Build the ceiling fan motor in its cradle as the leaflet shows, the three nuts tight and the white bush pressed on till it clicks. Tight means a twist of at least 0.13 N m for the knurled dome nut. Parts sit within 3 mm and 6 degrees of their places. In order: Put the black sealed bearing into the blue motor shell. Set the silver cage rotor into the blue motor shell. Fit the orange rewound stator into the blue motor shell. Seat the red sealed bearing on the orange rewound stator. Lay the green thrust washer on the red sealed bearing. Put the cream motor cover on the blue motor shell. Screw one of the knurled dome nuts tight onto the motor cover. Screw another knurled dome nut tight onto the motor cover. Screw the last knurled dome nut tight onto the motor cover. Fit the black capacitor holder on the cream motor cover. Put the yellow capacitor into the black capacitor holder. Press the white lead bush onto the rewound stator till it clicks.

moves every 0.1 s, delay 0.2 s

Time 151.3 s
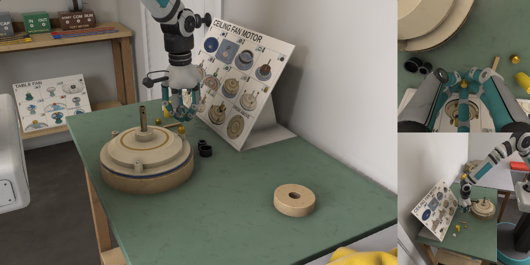C527 R487608491502600501526499597012t500487646i514496646m509512646r492512646l487495647e439480428

R477487484498457501500
R478488484498457501500
R478487484499457501500
R478487485499457501500
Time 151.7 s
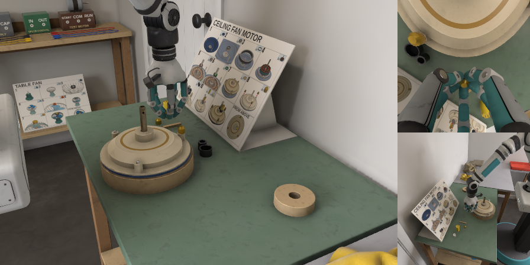C527 R477602484501600500462501592012t500487646i514496646m509512646r492512646l487495647e433473423

R478487485499457501500
R478487485499457502500
R477487485499457502500
R477487485499456501500
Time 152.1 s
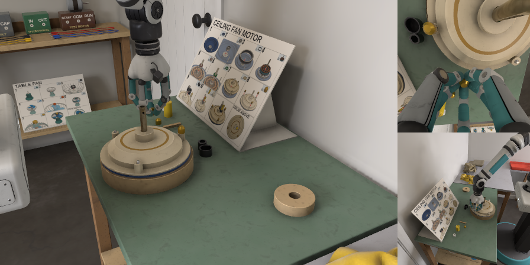C527 R469598478500600499418501557012t500487646i514496646m509512646r492512646l487495647e426467416

R477488485500456502500
R478489485500457502500
R478492485500457502500t500507496i491502495m493494496r507492494l511504493
R478496485500458502500
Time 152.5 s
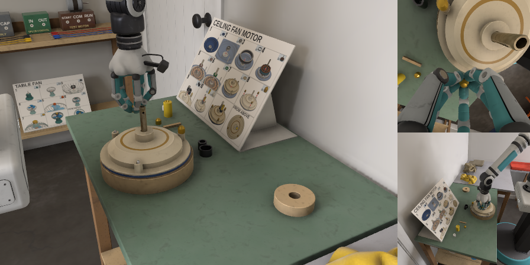C527 R458592471499600498401499486012t500487646i514496646m509512646r492512646l487495647e420462409

R480502486500461502500
R484506488500466501500
R491505492500480501500
hold
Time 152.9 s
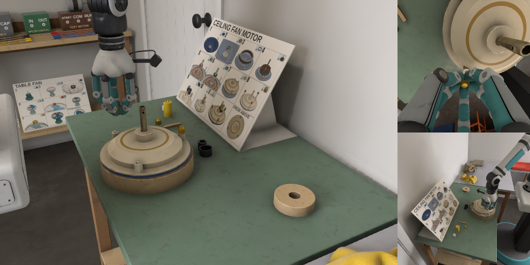C527 R450591466499600497423497437012t500487646i514496646m509512646r492512646l487496646e415459403

R500499499
hold
R499501499
R499509499501500499500
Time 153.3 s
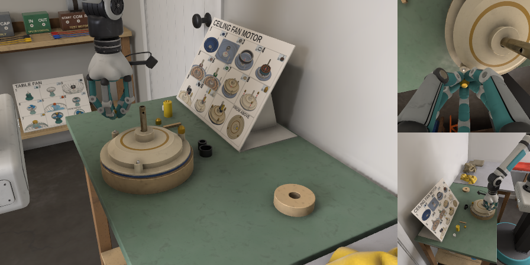C527 R448593464498600497435496424012t500487646i514496646m509512646r492512646l487496646e414459402

R500516499
R500516499m492493494l509504494
R499512499500500499500
R499506499
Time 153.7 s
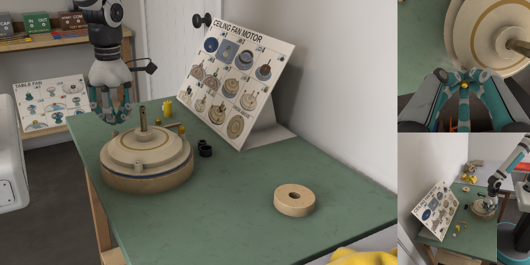C527 R447598464499600497435497424012t500487646i514496646m509512646r492512646l487496646e415459405

hold
hold
R500501498501500500500
R500503497
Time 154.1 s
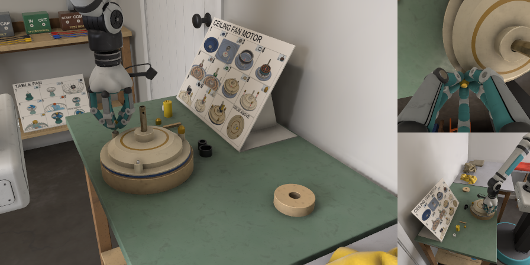C527 R447600464500600497435498424012t500487646i514496646m509512646r492512646l487496646e416460407

R499503497
R499502499500504499500
R500501499500523499500
R501500498500544500500
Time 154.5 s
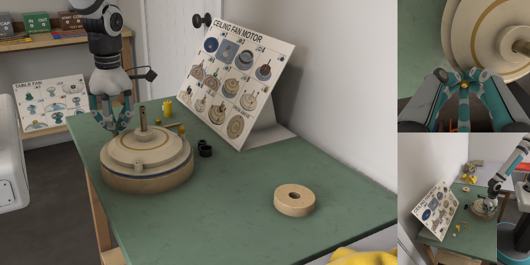C527 R447602464500600498435498424012t500487646i514496646m509512646r492512646l486496646e417461407

R501499498500554500500
R501499498500555500500
R500499498501555500500
R500499497501555500500
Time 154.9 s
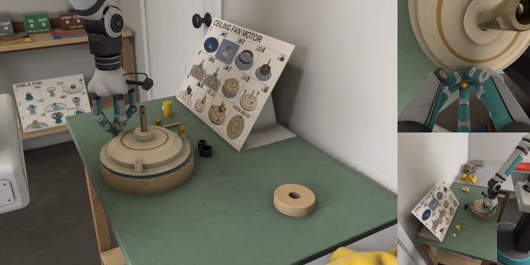C527 R447602464499600498402499479013t500487646i513496646m509512646r492513646l486496646e417461408

R500499497500554501500i492503496r506490494l510503495
R499499498500553501500
R499499498500553500500
R499499497500553500500
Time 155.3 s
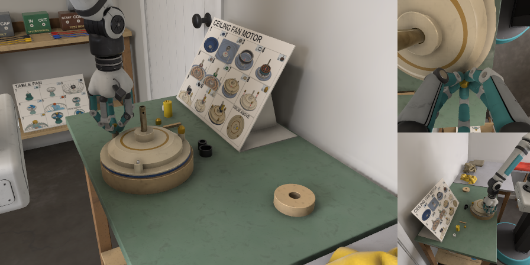C527 R447602463497600500413498549013t500487646i513496646m509512646r492513646l486496646e417461407

R499499498500552501500
R499499498500551501500
R498499498500550500500
R498499498500550500500
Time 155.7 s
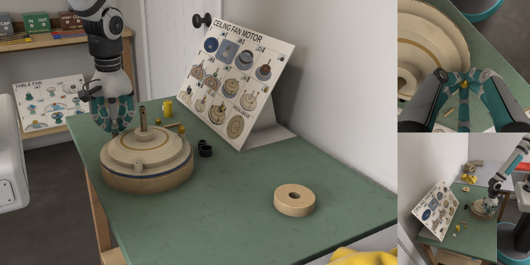C527 R447602463498600502484498599013t500487646i514496646m509513646r491512646l487496646e417460406

R498499499500550501500
R498499499500549501500
R498499499500548500500
R498499499500548500500l509505495
